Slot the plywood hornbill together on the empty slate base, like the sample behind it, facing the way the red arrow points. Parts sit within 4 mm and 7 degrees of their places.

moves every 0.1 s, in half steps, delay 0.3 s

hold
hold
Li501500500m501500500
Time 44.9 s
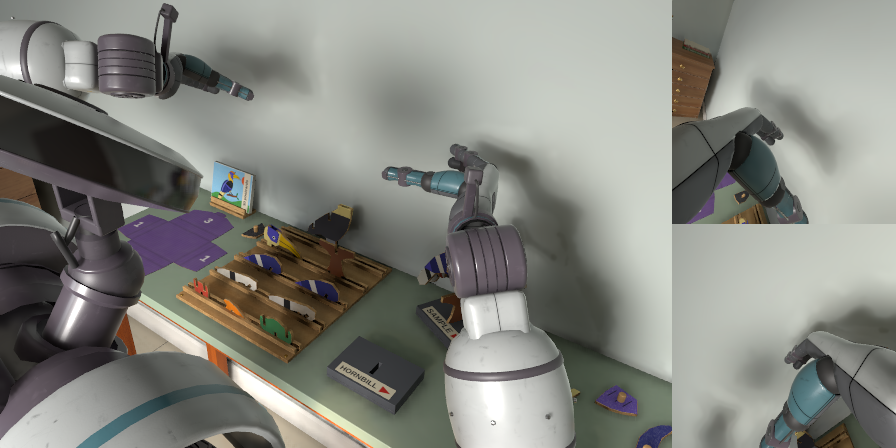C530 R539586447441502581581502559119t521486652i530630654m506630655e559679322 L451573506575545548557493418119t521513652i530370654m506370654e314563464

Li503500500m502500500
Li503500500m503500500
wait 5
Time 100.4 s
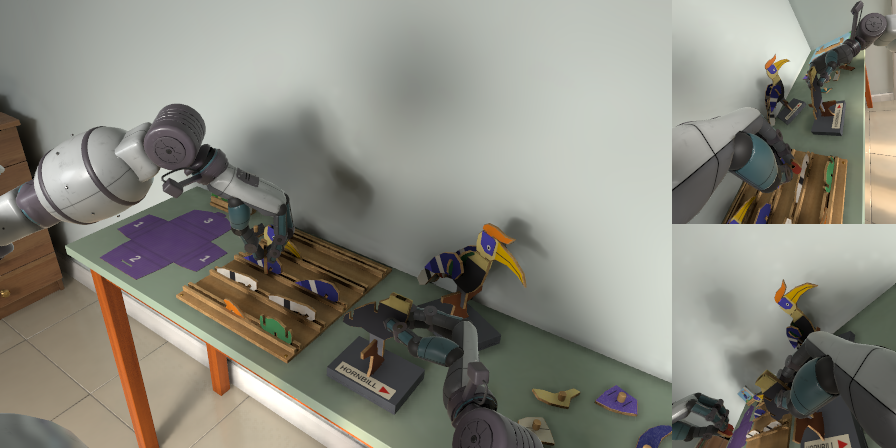C530 R529639414424507565565505576001t521545653i533565655m509567654e519683260 L473629449506600506400506493000t521453653i533433654m510433655e340625449

L559492462500536500500
L559492462500538500500
L560492464499538498500
L560492464499536498500
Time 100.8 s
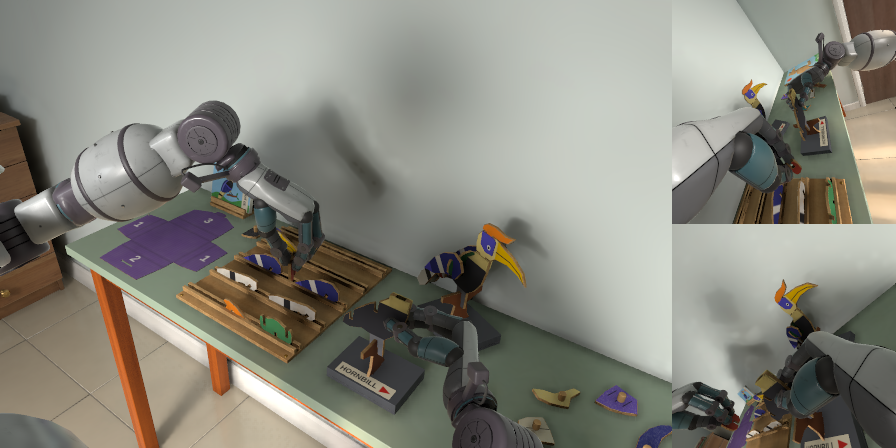C530 R529639414424507565565505576001t521545653i533565655m509567654e519683260 L486627441507600504402506520000t521453653i533433654m510433655e355626452

L557496463499534498500
L554498466499530498500
L549506469500522500500
L542514473500514500500
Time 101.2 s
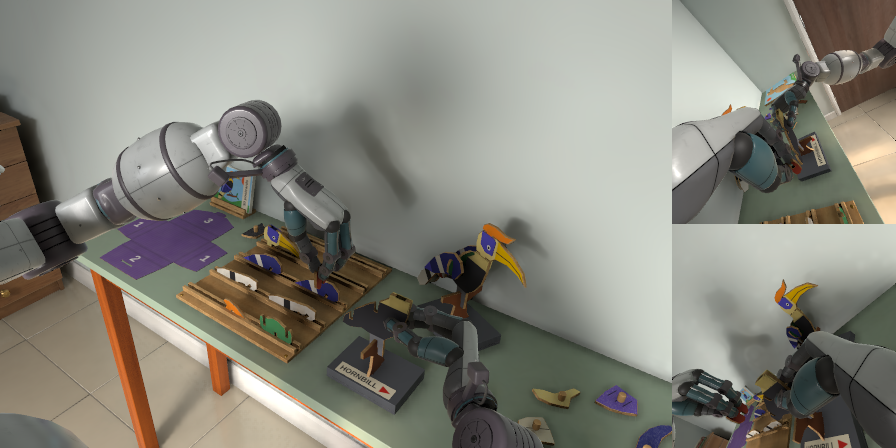C530 R529639414424507565565505576001t521545653i533565655m509567654e519683260 L499626433508600501412507547000t521453653i533433654m510433655e372627453

L532520480500508500500
L520522487
L509516492
L502510496i499507497
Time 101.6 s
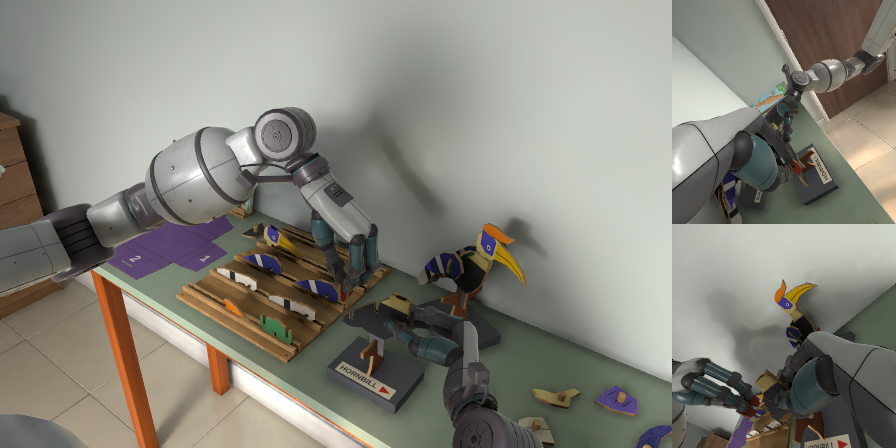C530 R529639414424507565565505576001t521545653i533565655m509567654e519683260 L509628427509600500420507559000t521453653i533433654m510433655e386627451

hold
L500504500
hold
hold
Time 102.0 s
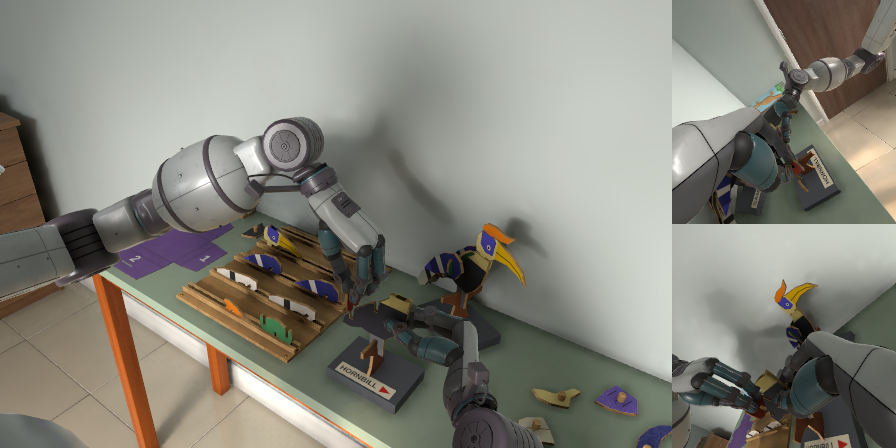C530 R529639414424507565565505576001t521545653i533565655m509567654e519683260 L511631425509600499420507560000t521453653i533433654m510433655e388629450

hold
L498502501502500499500t501475490i498510496m498514493
L498504501t501473490m497515493
Ri497488495m500495498 L501508502503502501500t501473489e497494502
L501510502504504500500
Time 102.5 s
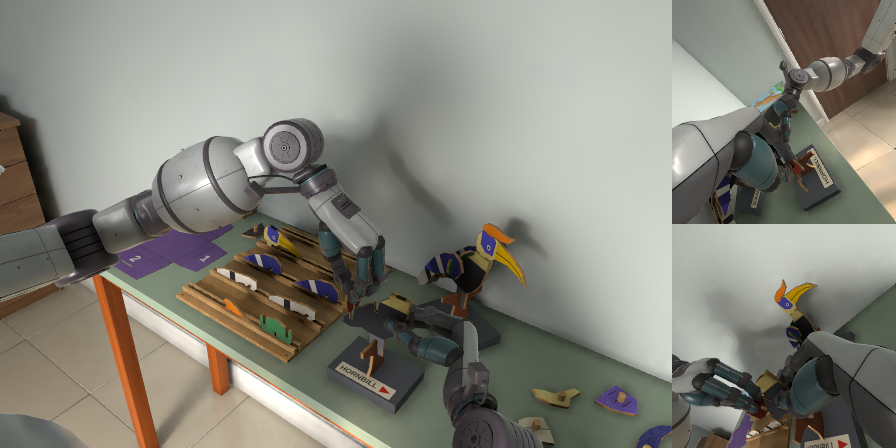C530 R529639414424507565565505576001t521545653i533565655m509567654e519683260 L511631425509600499420507560000t521453653i534433654m510433655e388629450

L501510502i497511496m500514493
L500512500
L500514500
L500514500
